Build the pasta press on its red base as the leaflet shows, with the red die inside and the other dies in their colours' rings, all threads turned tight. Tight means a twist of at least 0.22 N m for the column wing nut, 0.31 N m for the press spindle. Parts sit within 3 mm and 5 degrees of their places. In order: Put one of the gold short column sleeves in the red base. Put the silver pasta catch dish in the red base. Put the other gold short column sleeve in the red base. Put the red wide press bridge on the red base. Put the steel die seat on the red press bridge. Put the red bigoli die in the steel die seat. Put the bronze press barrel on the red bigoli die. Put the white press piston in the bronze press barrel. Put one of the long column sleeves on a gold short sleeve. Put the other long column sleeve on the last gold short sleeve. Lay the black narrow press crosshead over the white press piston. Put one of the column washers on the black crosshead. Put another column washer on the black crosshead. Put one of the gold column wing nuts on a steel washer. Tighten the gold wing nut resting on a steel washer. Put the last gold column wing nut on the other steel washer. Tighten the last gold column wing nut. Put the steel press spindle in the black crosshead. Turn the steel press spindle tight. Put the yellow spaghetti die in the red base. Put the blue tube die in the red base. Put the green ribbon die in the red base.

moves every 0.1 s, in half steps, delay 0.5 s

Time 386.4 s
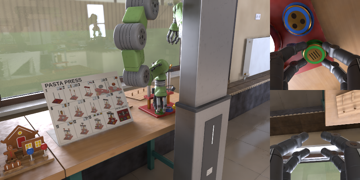C516 R577529694487597520416500446022t518481646i518519647m482519647r482481647e586507614 L535616549500600500514500401029t519521647i518477646m482476646r482522646e501549479

L500468498i500503500m500502500r500498500
L505450495500500502500i500502500m500502500
L515446486499500506500
L532448469498500512500
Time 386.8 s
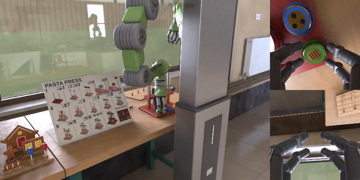C516 R577529694487597520416500446022t518481646i518519647m482519647r482481647e586507614 L535616548500600500514500401048t518531647i518468647m482468646r482532646e501549479

L551450454497500516500
L562450444495500517500
L567452442495500519500
L557458449497500518500
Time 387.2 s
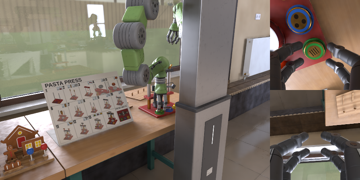C516 R577529694487597520416500446022t518481646i518519647m482519647r482481647e586507614 L535609548499600500514500401044t518530647i518470647m482470646r482531646e500546479

L545466461498500512500
L527478474497500508500
hold
L501498494
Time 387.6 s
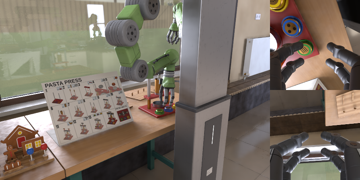C516 R577529694487597520416500446022t518481646i518519647m482519647r482481647e586507614 L545599539488599499514500401044t518530647i518470647m482470646r482531646e499541486

hold
hold
hold
hold
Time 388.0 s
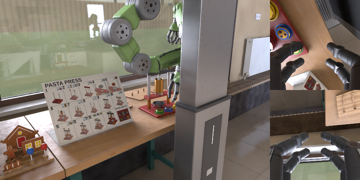C516 R577529694487597520416500446022t518481646i518519647m482519647r482481647e586507614 L553593532480598497514500401044t518530647i518470647m482470646r482531646e502537491

hold
hold
hold
hold
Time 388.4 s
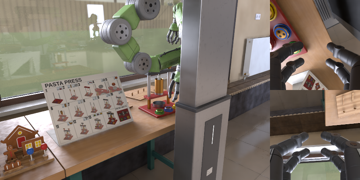C516 R577529694487597520416500446022t518481646i518519647m482519647r482481647e586507614 L553593532480598497514500401044t518530647i518470647m482470646r482531646e502536491

hold
hold
hold
hold
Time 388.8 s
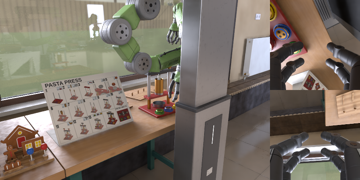C516 R577529694487597520416500446022t518481646i518519647m482519647r482481647e586507614 L553593532480598497514500401044t518530647i518470647m482470646r482531646e502536491

hold
hold
hold
hold
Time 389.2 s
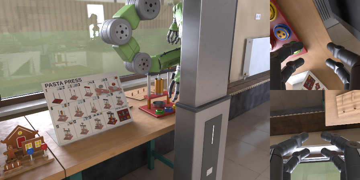C516 R577529694487597520416500446022t518481646i518519647m482519647r482481647e586507614 L553593532480598497514500401044t518530647i518470647m482470646r482531646e502536491

done
